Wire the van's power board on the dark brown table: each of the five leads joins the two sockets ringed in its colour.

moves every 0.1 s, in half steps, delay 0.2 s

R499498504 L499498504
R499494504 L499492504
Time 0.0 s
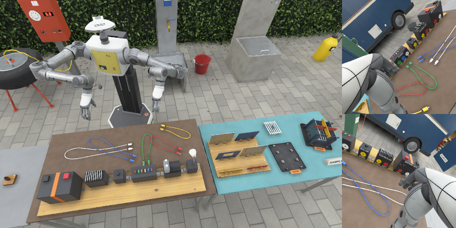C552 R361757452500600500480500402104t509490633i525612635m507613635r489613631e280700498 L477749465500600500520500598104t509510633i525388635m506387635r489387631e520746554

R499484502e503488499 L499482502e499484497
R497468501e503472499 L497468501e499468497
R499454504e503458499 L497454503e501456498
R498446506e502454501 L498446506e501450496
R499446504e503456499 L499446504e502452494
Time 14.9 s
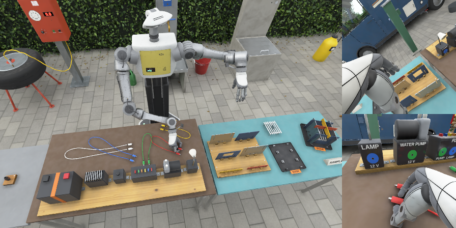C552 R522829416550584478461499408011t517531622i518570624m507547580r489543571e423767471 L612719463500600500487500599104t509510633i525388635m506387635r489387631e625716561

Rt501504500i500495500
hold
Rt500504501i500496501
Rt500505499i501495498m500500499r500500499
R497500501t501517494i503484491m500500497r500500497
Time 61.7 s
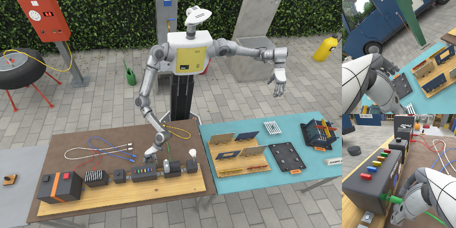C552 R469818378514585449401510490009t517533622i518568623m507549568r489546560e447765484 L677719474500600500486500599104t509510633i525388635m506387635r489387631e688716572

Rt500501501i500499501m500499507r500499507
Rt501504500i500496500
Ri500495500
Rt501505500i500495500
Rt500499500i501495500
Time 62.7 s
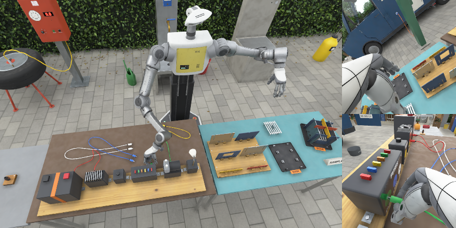C552 R468818378514585449401510490002t517537622i519563624m507547580r489544571e447765484 L677719474500600500486500599104t509510633i525388635m506387635r489387631e688716572

Rt503530485m500500497r500500497
Rt503530486m500500497r500500497
Rt503530486m500500497r500500497
R499498497t503530485m500500497r500501497
R498498493t503530485m500500497r500501497
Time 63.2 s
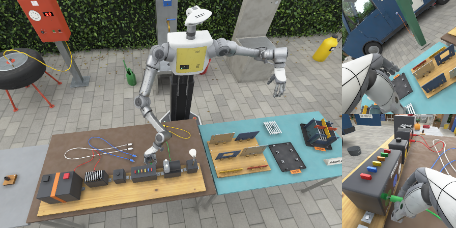C552 R469818378514585449401510490000t518539621i519561623m507547574r489544566e447765484 L677719474500600500486500599104t509510633i525388635m506387635r489387631e688716572

R500498489t503530485m500500497r500501497
R501498485t503530486m500501497
R503496482t503530486i506472481r500501498
R501496479t503530486
Rt503530486m500501499r500501499
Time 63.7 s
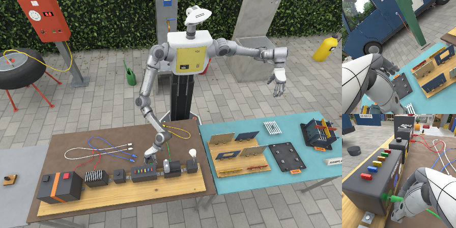C552 R468819377514585449401510490000t518539621i519561622m507547569r489545561e448765483 L677719474500600500486500599104t509510633i525388635m506387635r489387631e688716572

Rt503530486
Rt503530486
Rt503530486
R502494484t503530486
R502492490t503530486e500492489
R504490495t503530486e496492492
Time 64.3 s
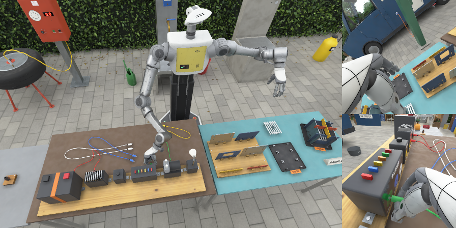C552 R468819377514585449401510490000t518539620i519561622m507549568r489546560e449765483 L677719474500600500486500599104t509510633i525388635m506387635r489387631e689716572

R504492489t503530486
R505492481t503530486
R504494482t503530486
Rt503530486
Rt503530486
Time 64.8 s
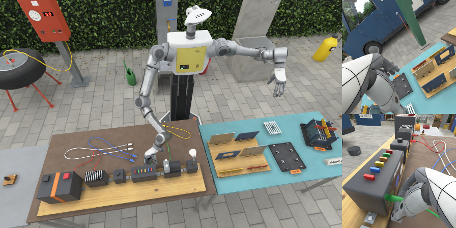C552 R469818376514585449401510490000t518539620i519561622m507549568r489546560e448764482 L677719474500600500486500599104t509510633i525388635m506387635r489387631e688716572

Rt503530486
Rt503530486
Rt503530486
Rt503523491i505478487
R502494490t501508498i502492497
R500494494t500499500i500499500
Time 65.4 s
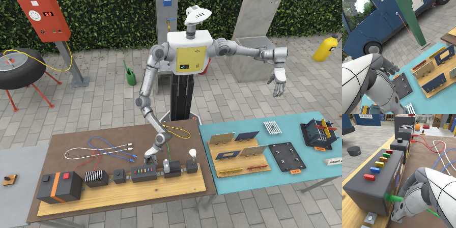C552 R469818376514585449401510490000t518539620i519561622m507549568r489546560e449764482 L677719474500600500486500599104t509510633i525388635m506387635r489387631e689716572

R501496498i500500499
R499498502t500500499i500500499
R500498506t500500499i500500499
Rt500498500i500502500
R498494506t499494501i499506500m500499504r500499503
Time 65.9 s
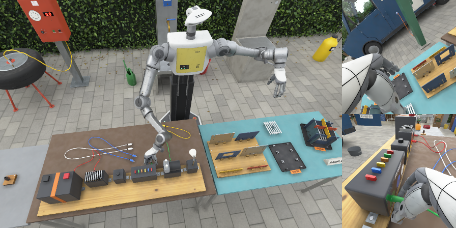C552 R469818375514585449401510490003t518537621i519564623m507549568r489546560e448764482 L677719473500600500486500599104t509510633i525388635m506387635r489387631e688716572

R497490507i499506500m500499506r500499506
R494480515t499497501m500500506r500499506
R489468524500498500500m499500507r500499506
R477460534500488500500t500500501m499500506r500499505
R459460540499476502500i500499500m500499505r500499504e421484541
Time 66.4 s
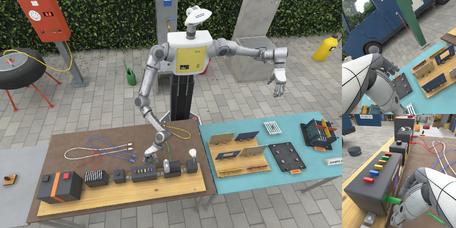C552 R469815378514585449401510489012t517531621i518571623m507548574r489545566e447764484 L677719474500600500486500599104t509510633i525388635m506387635r489387631e688716572

R438472541497462503500m500500502e396472555
R424486538497452503500m500500501e385458566
R419494538497446503500e387446568
R420498536497444503500m500500501e394436567
R422506537495446502500e408434562
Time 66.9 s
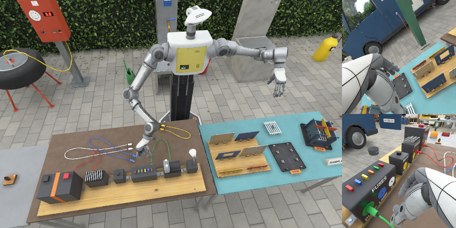C552 R455807388527585454409507460011t517531622i518570623m507547579r489544571e424759496 L677719474500600500486500599104t509510633i525388635m506387635r489387631e688716572

R425512536496450500500
R427528535496452500500
R429542531496452500500
R431552530496454500500
R436550527496458500500
